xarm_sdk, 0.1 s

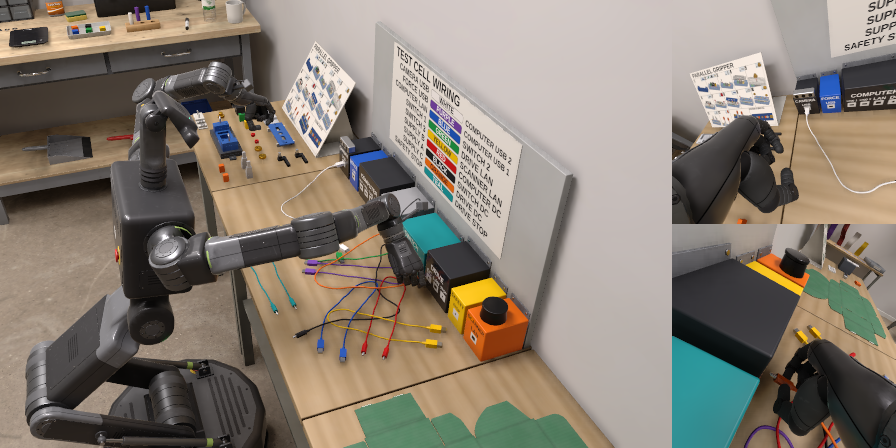R 654 -278 33, 22 0 -98, -1 -100 0, 0, tips 18 38 104, 19 58 107, 6 45 63, -10 43 56, -22 42 51. L 417 323 242, 13 -22 -97, -87 -50 0, 12, tips 17 -28 107, 17 -66 108, 6 -43 74, -10 -40 66, -21 -39 59. Base. Camera -3 -1412 1183, 29 75 -59, 93 -36 0
right.set_servo_cartesian([653.9, -277.7, 33.3, 179.9, -12.8, -0.8])
right.set_gripper_position(0)
right.move_thumb(17.9, 38.2, 104.1)
right.move_index(18.8, 58.1, 106.9)
right.move_middle(6.5, 44.7, 62.6)
right.move_ring(-10.1, 43.1, 55.8)
right.move_little(-21.9, 41.7, 51.2)
left.set_servo_cartesian([417.4, 322.8, 241.9, -179.9, -14.8, -60.1])
left.set_gripper_position(104)
left.move_thumb(17.2, -27.9, 106.5)
left.move_index(17.4, -66.0, 107.6)
left.move_middle(6.1, -43.3, 74.2)
left.move_ring(-9.9, -40.1, 65.6)
left.move_little(-21.2, -38.9, 59.4)
base.move(0.0, 0.0, 0.0)

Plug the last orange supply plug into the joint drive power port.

right.set_servo_cartesian([656.7, -278.4, 31.8, 179.9, -10.6, -0.1])
right.move_thumb(21.1, 55.7, 93.6)
right.move_index(22.7, 38.6, 93.4)
right.move_middle(6.5, 44.6, 63.2)
right.move_ring(-10.4, 42.5, 55.9)
right.move_little(-21.3, 40.9, 51.2)
left.set_servo_cartesian([417.3, 322.7, 242.0, -179.9, -14.8, -60.1])
left.set_gripper_position(103)
left.move_thumb(17.1, -27.6, 106.5)
left.move_index(17.2, -65.7, 107.6)
left.move_middle(6.5, -43.7, 74.6)
left.move_ring(-10.0, -39.9, 65.5)
left.move_little(-20.7, -39.0, 59.5)
base.move(0.1, 0.0, 0.0)
